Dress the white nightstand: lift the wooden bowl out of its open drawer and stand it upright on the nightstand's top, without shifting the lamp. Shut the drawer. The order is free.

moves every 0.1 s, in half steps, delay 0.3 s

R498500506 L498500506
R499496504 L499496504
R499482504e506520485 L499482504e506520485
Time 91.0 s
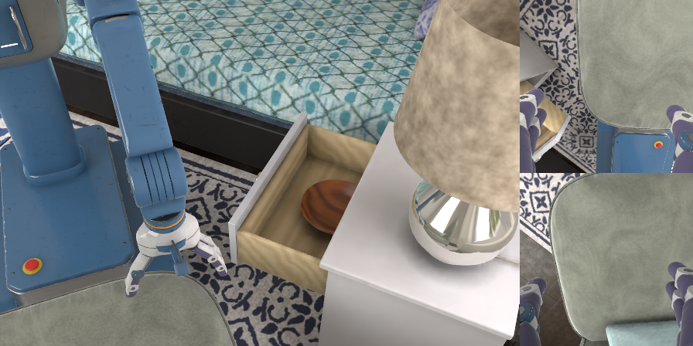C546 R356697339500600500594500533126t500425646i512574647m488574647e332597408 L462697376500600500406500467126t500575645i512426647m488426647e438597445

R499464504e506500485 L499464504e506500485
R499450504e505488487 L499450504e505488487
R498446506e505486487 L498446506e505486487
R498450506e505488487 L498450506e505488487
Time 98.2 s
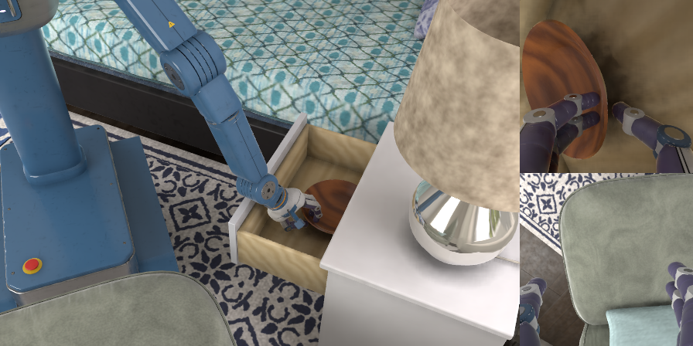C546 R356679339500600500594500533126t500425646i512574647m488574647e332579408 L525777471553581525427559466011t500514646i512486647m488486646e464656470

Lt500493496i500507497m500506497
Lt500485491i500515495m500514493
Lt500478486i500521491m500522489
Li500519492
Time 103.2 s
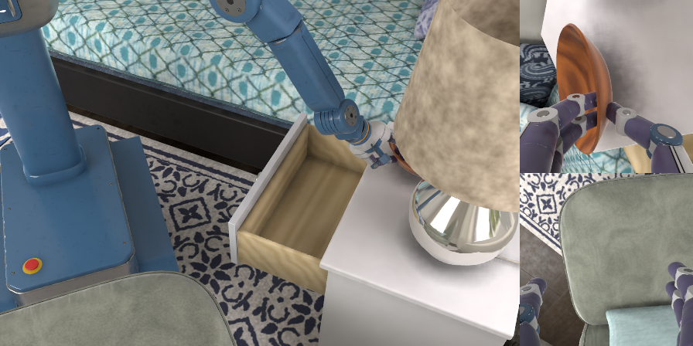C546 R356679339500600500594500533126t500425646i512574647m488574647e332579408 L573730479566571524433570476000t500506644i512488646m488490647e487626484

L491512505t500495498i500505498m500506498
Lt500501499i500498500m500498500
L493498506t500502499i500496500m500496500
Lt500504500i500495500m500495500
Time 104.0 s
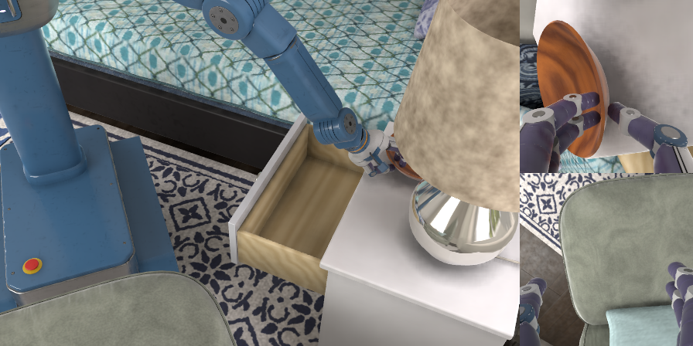C546 R356679339500600500594500533126t500425646i512574647m488574647e332579408 L573736479566571524433570476008t500511644i512484646m488486647e484633482

Lt500501500
Li500501500
hold
hold
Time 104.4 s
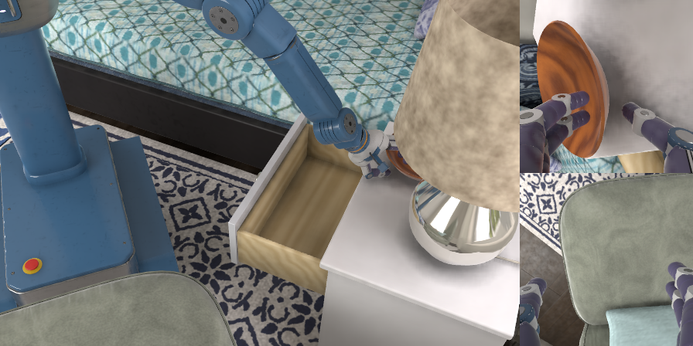C546 R356679339500600500594500533126t500425646i512574647m488574647e332579408 L573736479566571524433570476034t500526646i512474647m488475647e484634482

L482474502
L470452499
L461438495
L454438497500502500500t500505500i500496500m500496500
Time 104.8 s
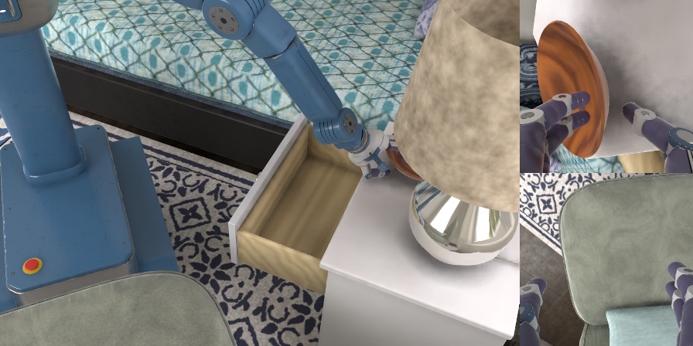C546 R356679339500600500594500533126t500425646i512574647m488574647e332579408 L573736479566571524433570476034t500526645i512475647m488475647e484634482

L435458496501512503500
L413484496502520507500
L398502496503526510500
L390512500503530510500
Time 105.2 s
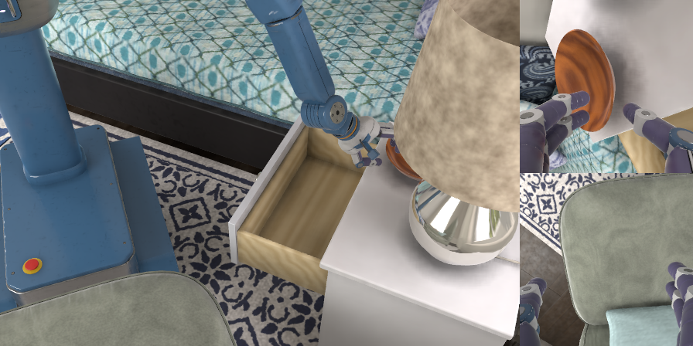C546 R356679339500600500594500533126t500425646i512574647m488574647e332580408 L565724476567571522432570477037t500528645i512473647m488473647e488616486

L390518502502530512500
L390520500504530512500
L386522500504532512500
L390520500502532512500
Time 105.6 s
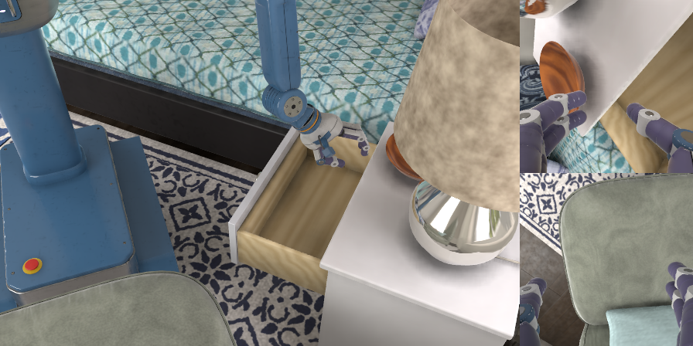C546 R356679339500600500594500533126t500425646i512574647m488574647e332580408 L544724474565575510425566492042t500531645i512471647m488471647e491606496

L390520500502532512500
L392520501502532512500
L389520499504532512500
L387520497503532514500
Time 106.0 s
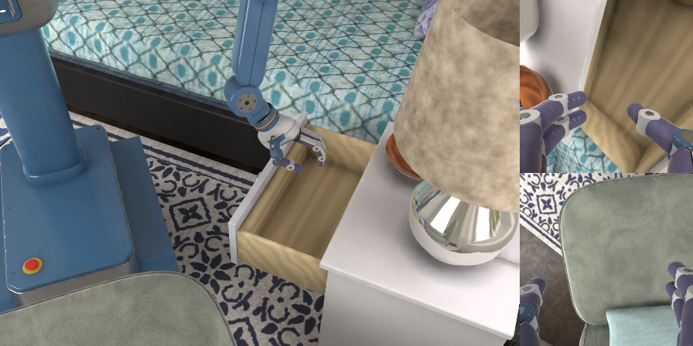C546 R356679339500600500594500533126t500425646i512574647m488574647e332580408 L520728472559580496420559511042t500531645i512471647m488471647e492605501

L390520495501532513500
L390522495501532513500
L390522495502532512500
L396526496502530512500
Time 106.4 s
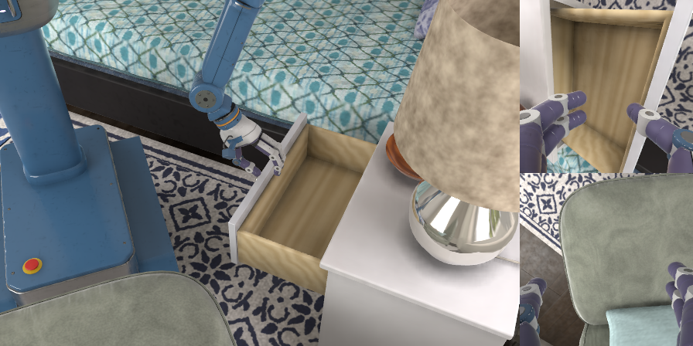C546 R356679339500600500594500533126t500425646i512574647m488574647e332579408 L499731471551585487420553529042t500531645i512471647m488471647e491607494

L410548495503526510500
L429574496501522509500
L461596495500514506500
L486608497
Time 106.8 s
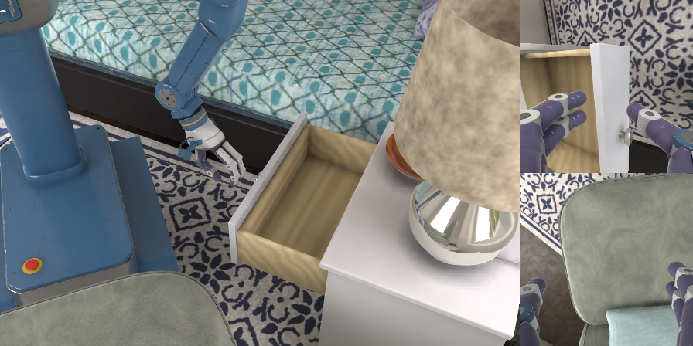C546 R356679339500600500594500533126t500425646i512574647m488574647e332579408 L473737470538589477425545549042t500531645i512471647m488471647e483612475

L503604497
L508594497
L516566493
L523536492
